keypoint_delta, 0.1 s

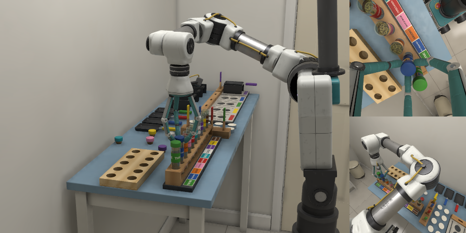R 14 479 1347, 0 100 0, 19 0 -98, 27, tips 0 -19 197, 18 10 198, -17 11 199. Base. Camera 1467, 0 29 96, 100 0 0

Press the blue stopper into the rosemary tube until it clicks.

R500501500499500505501501496t500499500i501501500m499501500
